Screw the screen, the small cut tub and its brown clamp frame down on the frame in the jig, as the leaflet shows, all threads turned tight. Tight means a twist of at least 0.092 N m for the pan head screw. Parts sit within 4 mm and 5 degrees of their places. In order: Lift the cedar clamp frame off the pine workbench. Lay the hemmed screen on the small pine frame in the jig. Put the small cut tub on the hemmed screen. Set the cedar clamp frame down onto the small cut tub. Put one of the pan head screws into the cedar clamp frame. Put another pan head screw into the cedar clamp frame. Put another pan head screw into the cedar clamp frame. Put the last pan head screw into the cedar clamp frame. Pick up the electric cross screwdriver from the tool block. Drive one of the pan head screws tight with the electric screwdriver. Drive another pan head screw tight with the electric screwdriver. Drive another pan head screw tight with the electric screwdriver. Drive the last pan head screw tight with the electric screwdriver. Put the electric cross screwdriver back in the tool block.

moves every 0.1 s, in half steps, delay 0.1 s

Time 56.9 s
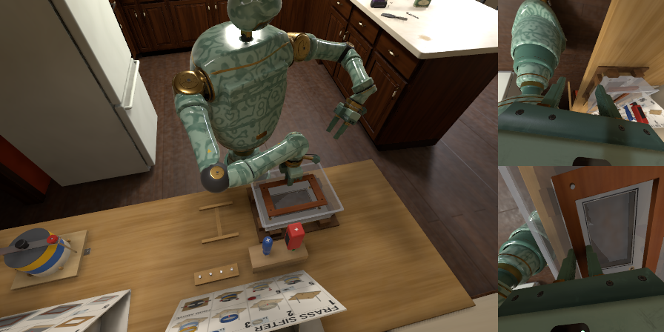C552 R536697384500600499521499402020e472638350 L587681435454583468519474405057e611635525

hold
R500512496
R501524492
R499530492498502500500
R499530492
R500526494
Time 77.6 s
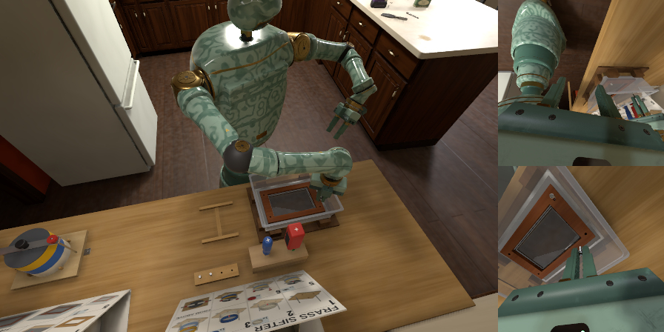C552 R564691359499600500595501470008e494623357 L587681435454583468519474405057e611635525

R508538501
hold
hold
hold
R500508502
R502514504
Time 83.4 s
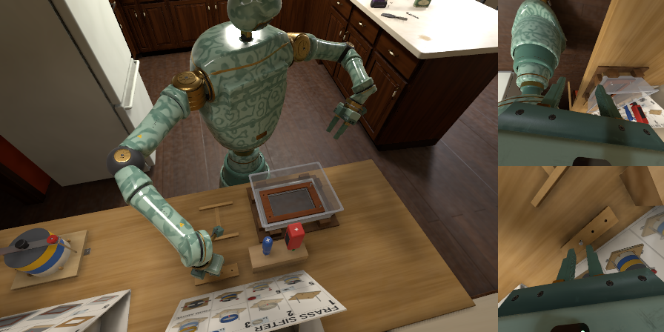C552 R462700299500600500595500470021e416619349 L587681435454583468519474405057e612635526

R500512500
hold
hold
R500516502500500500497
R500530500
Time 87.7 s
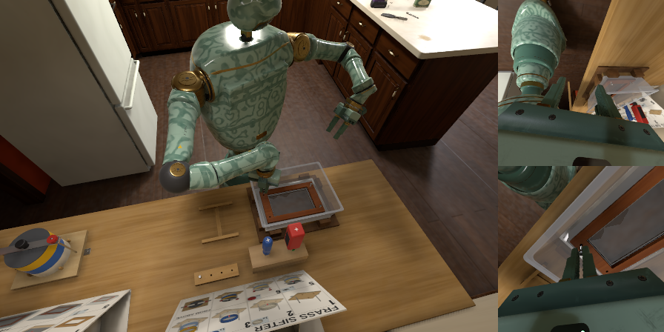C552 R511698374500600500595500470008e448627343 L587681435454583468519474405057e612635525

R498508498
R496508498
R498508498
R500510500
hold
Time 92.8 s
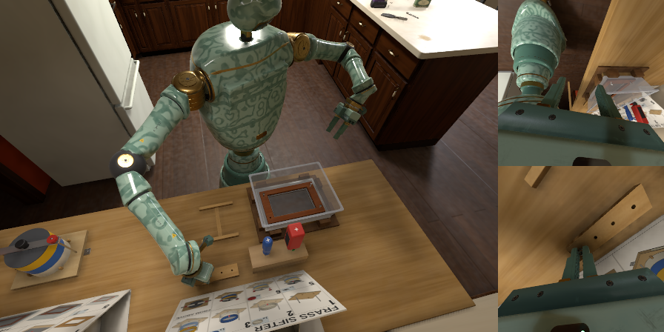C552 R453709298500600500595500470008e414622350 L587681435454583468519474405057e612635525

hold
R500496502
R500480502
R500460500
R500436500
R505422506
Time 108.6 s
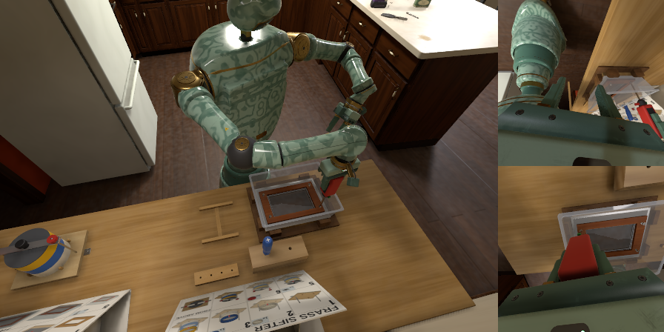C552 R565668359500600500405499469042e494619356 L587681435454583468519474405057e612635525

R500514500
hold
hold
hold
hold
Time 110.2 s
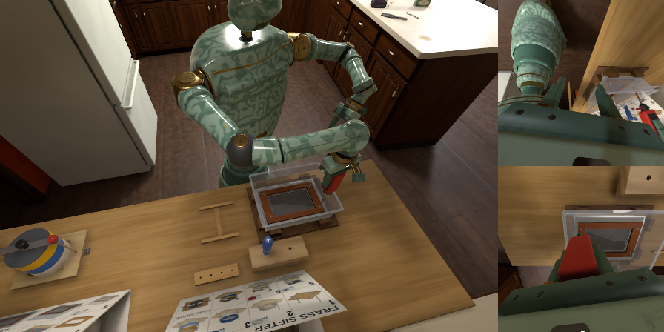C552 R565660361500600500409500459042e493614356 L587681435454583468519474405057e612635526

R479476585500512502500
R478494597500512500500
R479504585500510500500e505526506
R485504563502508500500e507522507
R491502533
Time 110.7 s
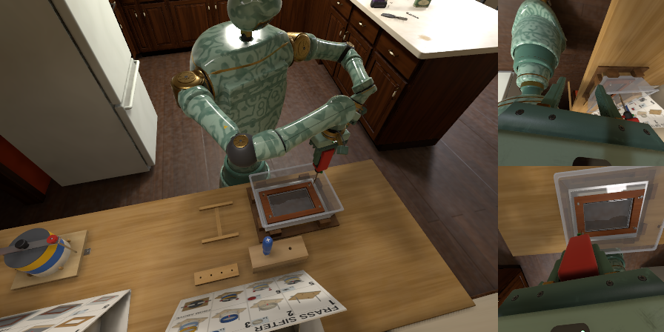C552 R560658382500600500405500468042e494617356 L587681435454583468519474405057e611635525

R497498512
hold
hold
R496506502
R496514502
R494516500
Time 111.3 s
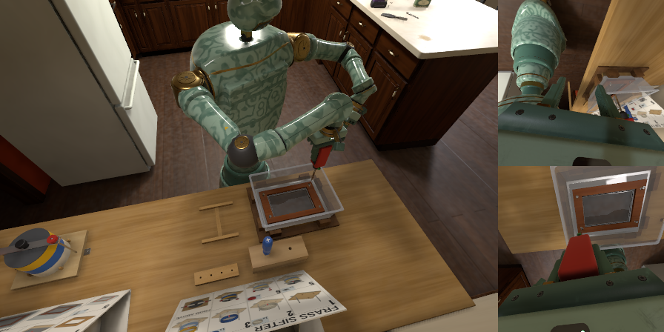C552 R559660384500600500405500468042e494618356 L587681435454583468519474405057e612635526

R494516502
R496514502
R498514502
R500510500
R500506500
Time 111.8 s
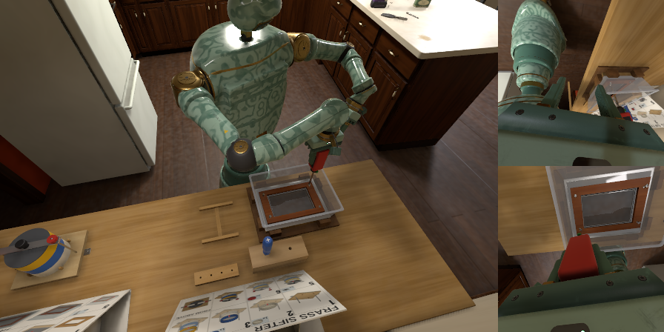C552 R558664384500600500405500468042e493621356 L587681435454583468519474405057e612635525

R500502500
R498502502
R498502502
hold
R502500500
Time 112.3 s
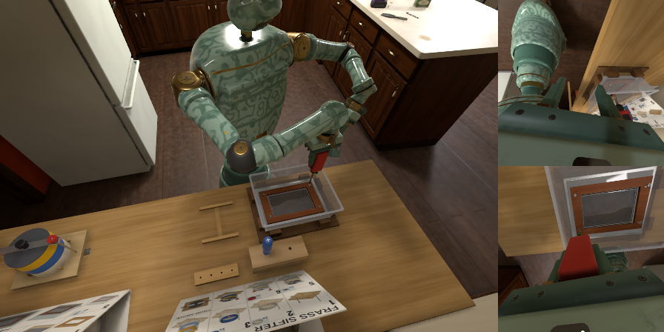C552 R558666384500600500405500468042e493622356 L587681435454583468519474405057e612635525

hold
R504500500
R504500498
R504500498
R504500498
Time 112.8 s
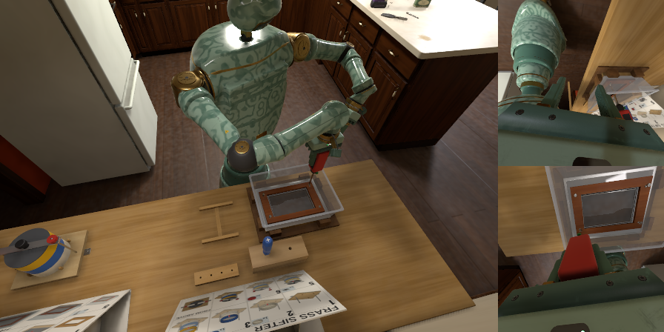C552 R559665384499600501405499468042e494622357 L587681435454583468519474405057e612635525

R504500500498500498500
hold
R500504500
R500508500
R500510500
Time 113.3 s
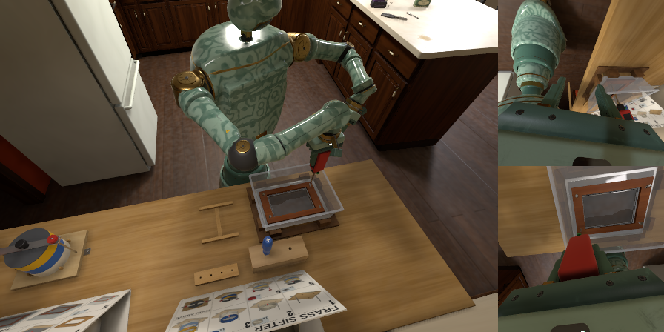C552 R560665384500600500405500468042e494621357 L587681435454583468519474405057e612635525

R500514500
R498516498
hold
hold
R498518500
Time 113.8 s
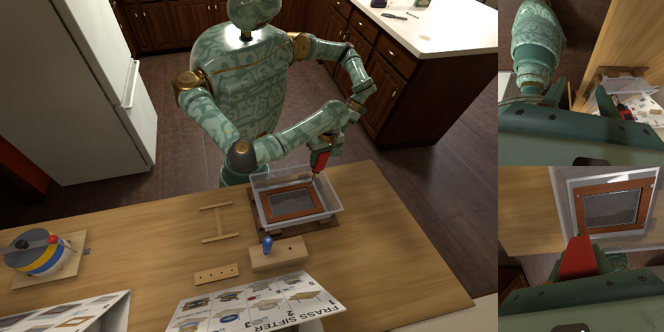C552 R560665383501600500405501468042e494622357 L587681435454583468519474405057e611636525

hold
R498518500
R498518500
R498518500
R498518500
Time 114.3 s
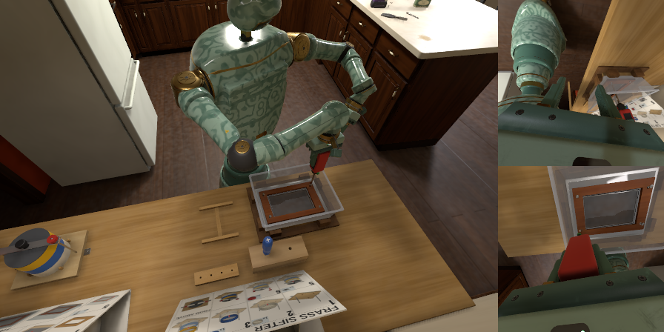C552 R560666383501600499405500468042e494622357 L587681435454583468519474405057e612636525

R498518500
R498518500
R498518500
R498518500
R498518500
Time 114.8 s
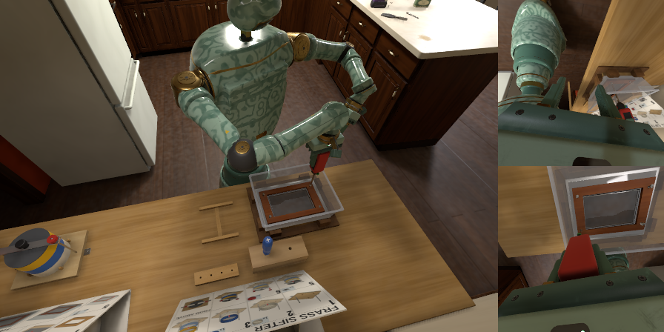C552 R560667383501600499405500468042e494622357 L587681435454583468519474405057e612636525

R498518500
R498518500
R498518500
R498518500
R498518500
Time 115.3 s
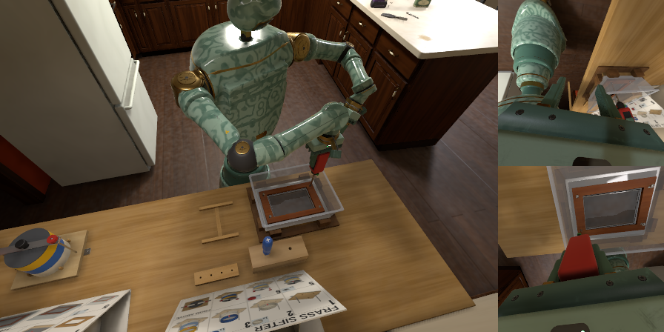C552 R560667383501600499405500468042e494623357 L587681435454583468519474405057e612635525

R498518500
R498518500
hold
hold
R498516500
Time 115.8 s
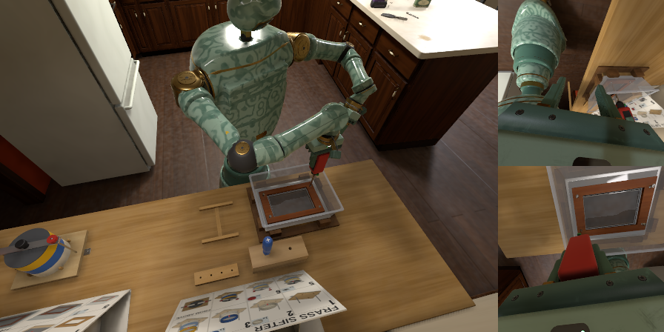C552 R560668383501600499405500468042e494623357 L587681435454583468519474405057e612635525

hold
hold
hold
R498506500
R498500500
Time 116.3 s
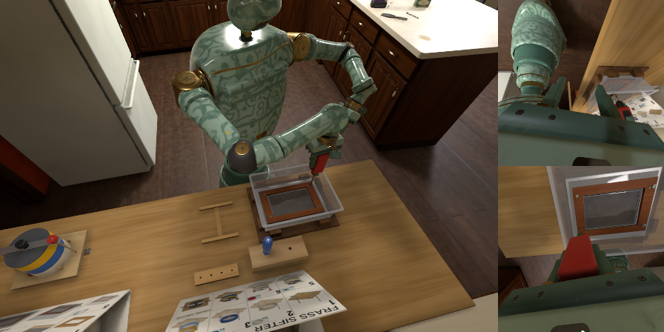C552 R560668383501600499405500467042e493623357 L587681435454583468519474405057e612636525

R498498500502496502500
R498496502502492502500
R498494502500490502500
R498488502500490502500
R498470502
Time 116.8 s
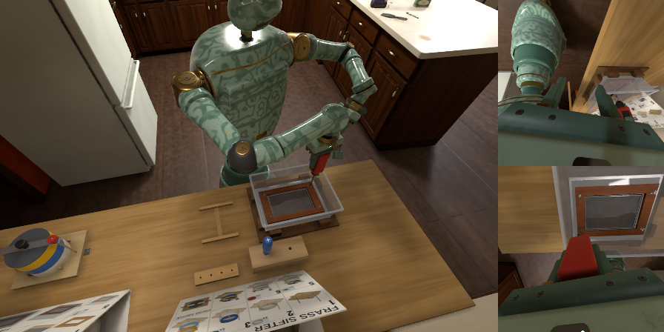C552 R560668383500600500409500459042e493622357 L587681435454583468519474405057e612635526

R494452500
R468448495502502500500
R439456489500504500500
R411474483500506500500e429502460
R395492477500506500500
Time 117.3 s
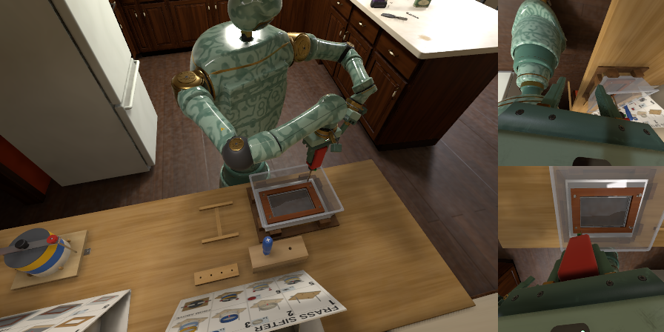C552 R551658382500600499408500460042e485617351 L587681435454583468519474405057e611635526

R388502477502508502500
R385504479502508502500
R387504479500508502500
R391502479500506502500
R411502485500504502500
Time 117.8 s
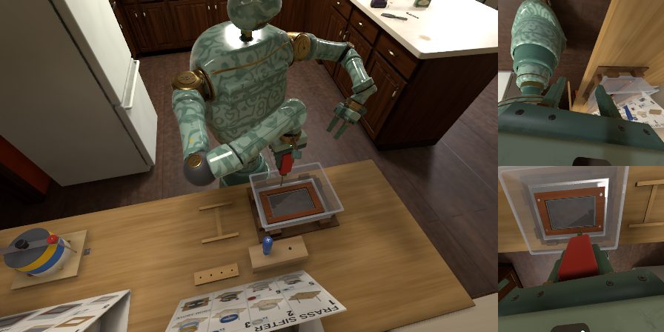C552 R522658375500600500406500467042e457620342 L587681435454583468519474405057e611635526

R435502491500504502500
R466500495
hold
hold
hold
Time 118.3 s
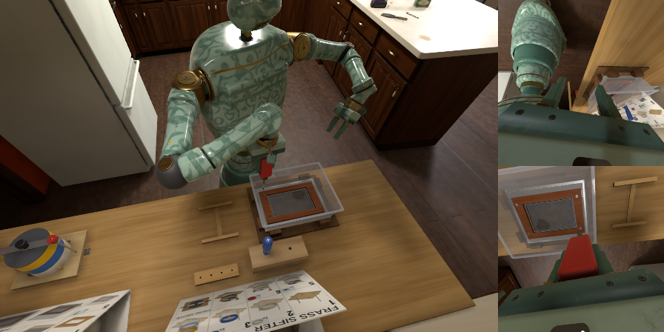C552 R510659373499600500405499469042e448620342 L587681435454583468519474405057e611635526

R502514498
R502530498
R502528498
R500518500
R500512502
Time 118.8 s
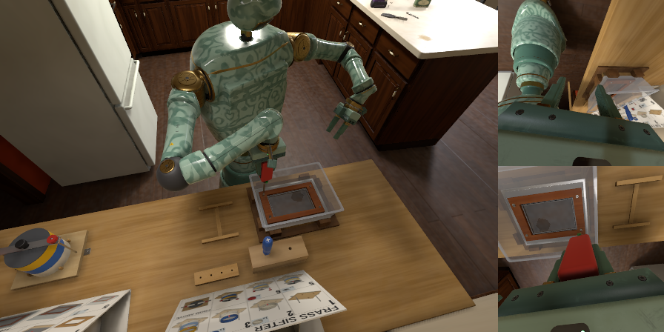C552 R511664373499600500405499469042e448623342 L587681435454583468519474405057e611635525

R498512502
R498512500
R500516500
R500518500
hold
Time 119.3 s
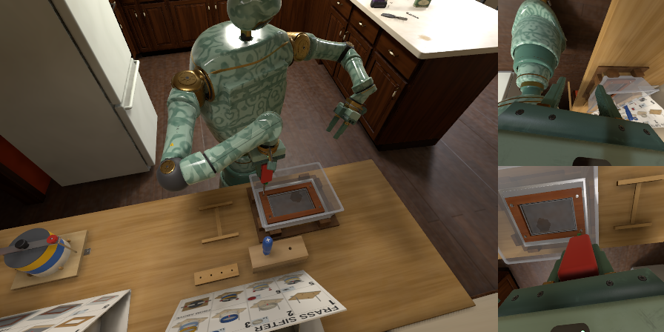C552 R511666373499600499405499469042e448624342 L587681435454583468519473406057e611635525

hold
R500520500
hold
R498520500
hold
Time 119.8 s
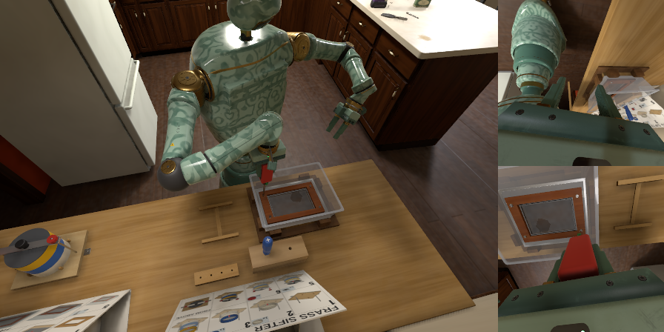C552 R511666373499600499405499469042e448624342 L587681435454583468519473405057e611635525

R500520500
R500520500
hold
R498520500
hold
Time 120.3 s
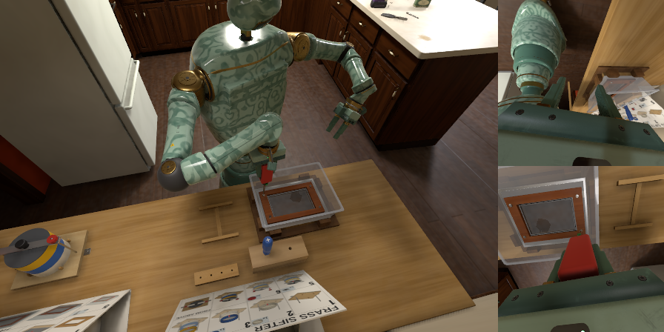C552 R511667373499600499405499469042e447624342 L587681435454583468519473405057e611635525

R500520500
R500520498
hold
R500520500
R498520500500500498500
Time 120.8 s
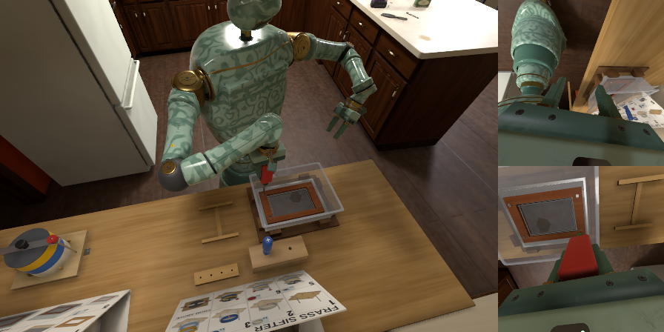C552 R511667373499600500405499469042e447625343 L587681435454583468519473405057e611635525

R498520500
hold
R500520500
R500520500
hold
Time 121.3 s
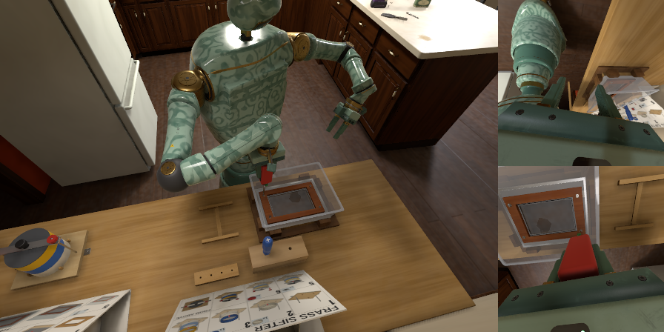C552 R511668373499600499405499469042e447625343 L587681435454583468519473405057e611635525

hold
hold
hold
hold
hold
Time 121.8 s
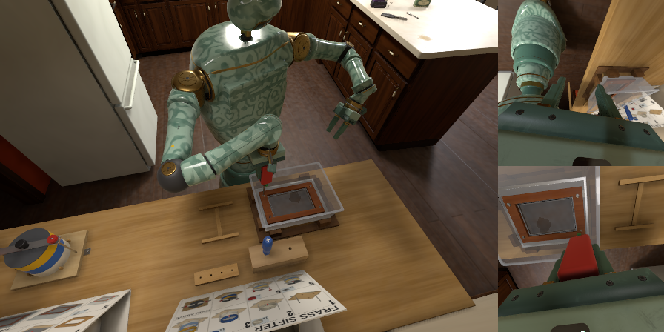C552 R511668373499600499405499468042e447625343 L587681435454583468519474405057e611635526

hold
hold
hold
hold
hold
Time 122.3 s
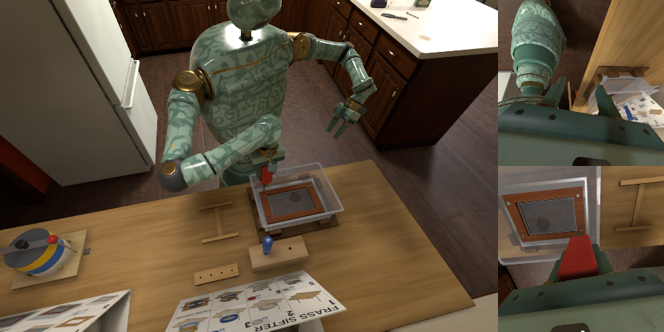C552 R511668373499600499406499467042e447625343 L587681435454583468519473405057e611635526

R500506498
R500500498
R500498500502498498500
R500496500500490498500
R500494500500486498500
R500488500500488500500
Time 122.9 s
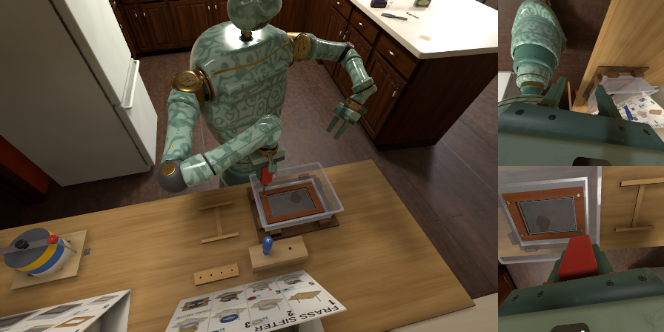C552 R511668373500600500407500462042e447625343 L587681435454583468519474405057e611635525

R500472500500492500500
R500458496
R504452472500504500500
R511458445500508500500
R517476419500512500500e486486497
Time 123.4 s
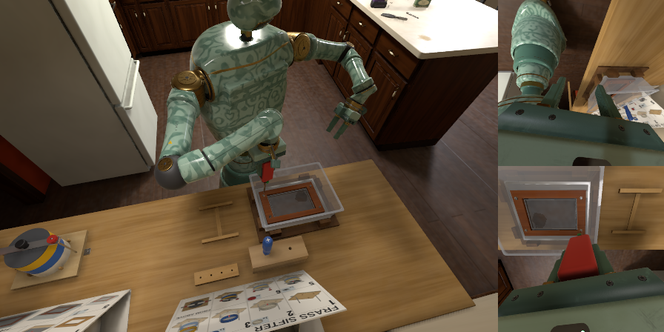C552 R512660369500600500408500460042e446618342 L587681435454583468519474405057e611635526

R518496405498512500500
R515504419498512500500
R509502441498508500500
R505500468
hold
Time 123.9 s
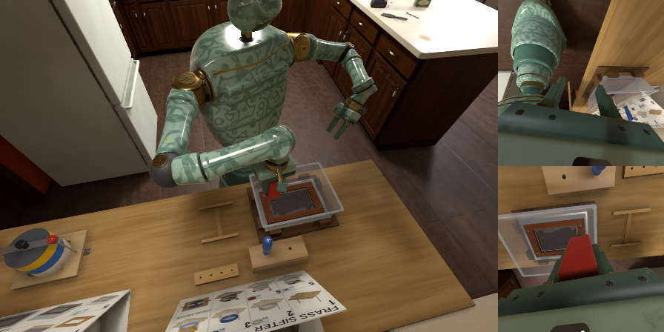C552 R515659349500600500405500468042e445617342 L587681435454583468519474405057e612635526

hold
hold
hold
R500514502
R502528502
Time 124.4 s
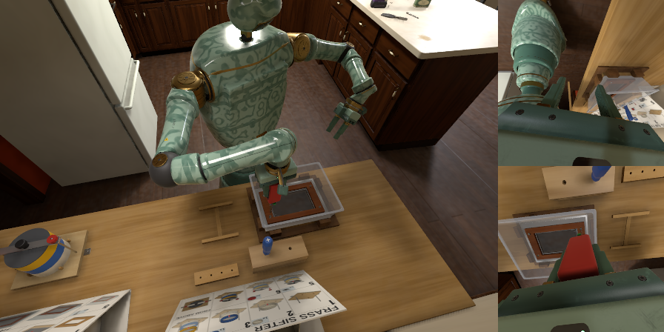C552 R516660348500600500405500468042e445618342 L587681435454583468519474405057e612635526

R502526502
R500516502
R498512502
R498512502
R500512502
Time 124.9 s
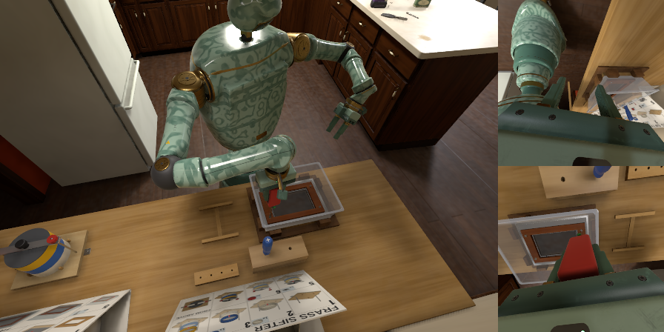C552 R516666348500600499405499468042e445621342 L587681435454583468519474405057e612635525

R500514502
R500516500
hold
R500518500
hold
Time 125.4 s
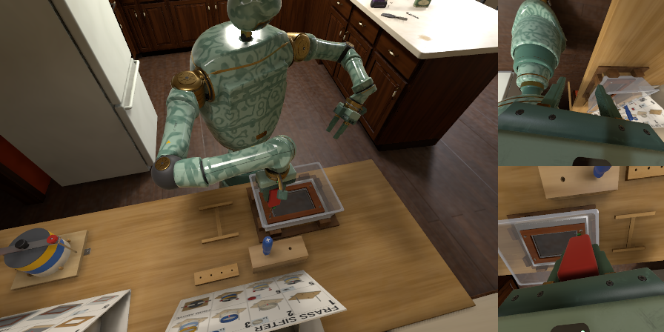C552 R516666349499600499405499468042e445621342 L587681435454583468519474405057e612636525

hold
R498518500
R498518500
R498518500
R500518500
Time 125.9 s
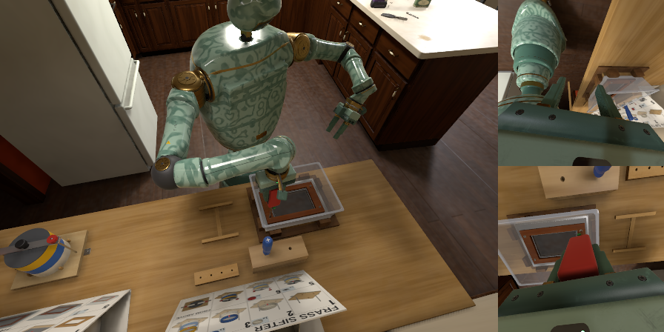C552 R516666349500600499405499468042e445621342 L587681435454583468519473405057e612636525

R500518500
R500518500
R498518500502502498500
R498518500
R500518502
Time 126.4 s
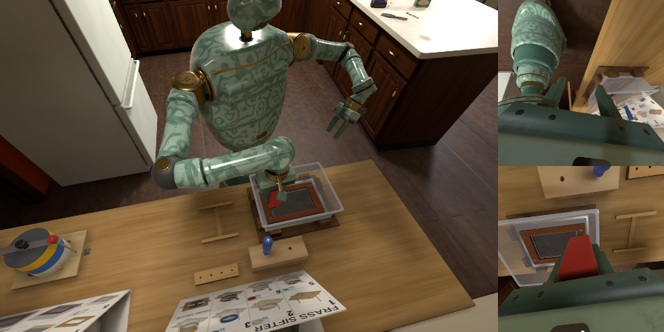C552 R516667349500600499405500469042e445622342 L587681435454583468519473405057e612636525

R500518502
R500518502
R500518500
R500518500
R500518500
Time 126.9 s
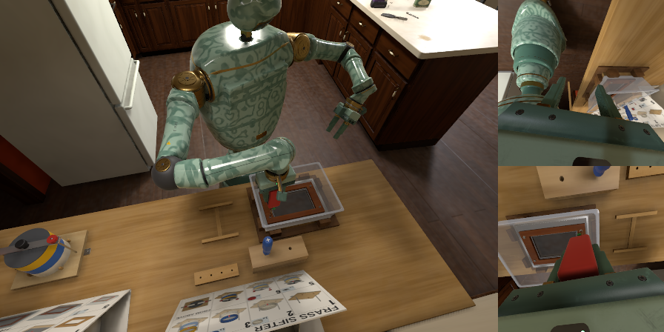C552 R516668349500600499405499469042e445622342 L587681435454583468519473405057e612636525

R500518502
R500518502
R500518500
hold
hold
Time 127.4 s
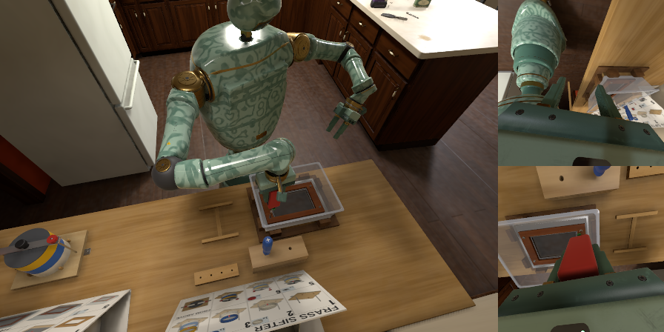C552 R516668349499600499405499469042e445622342 L587681435454583468519473405057e612636525

hold
R500514502
hold
hold
hold
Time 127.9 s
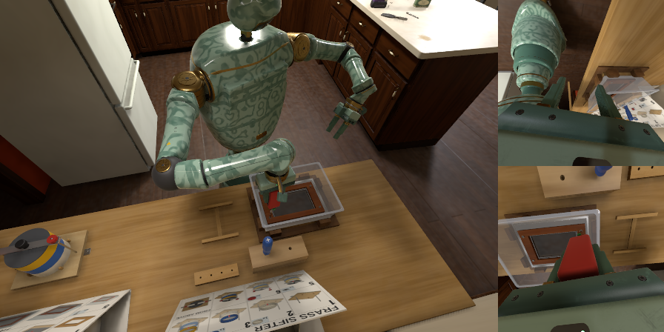C552 R516668349499600499406499467042e445622342 L587681435454583468519474405057e612636525

hold
R500506500
R500500500502502498500
R500498500502496498500
R500496502502490498500
R500494502502488498500
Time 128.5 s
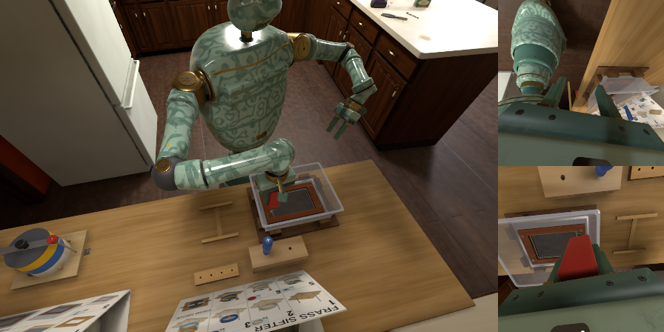C552 R516668348500600500406500465042e445622342 L587681435454583468519474405057e612636525

R500488502500488500500
R500468502500492500500
R500442502500496500500
R500410500
R502390496
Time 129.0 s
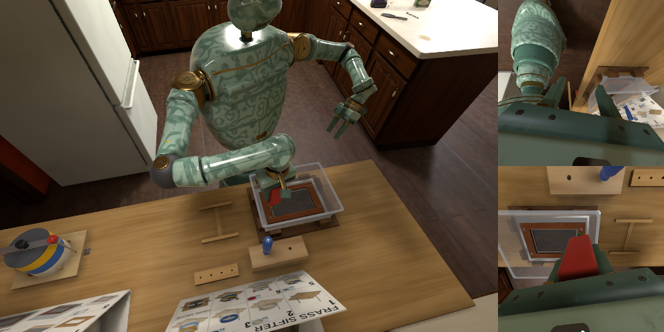C552 R516660349500600500409500458042e445615341 L587681435454583468519474405057e612635526

R512394473500506500500
R524414446500512500500
R537466419498518500500
R544514399496522500500
R545544393496522500500
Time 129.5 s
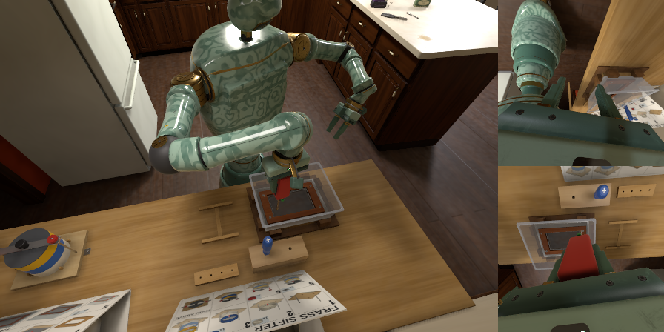C552 R522641335500600500405500467042e454603342 L587681435454583468519474405057e612636526

R542554401496520498500
R527558436496514498500
R512554471
R503534492
hold
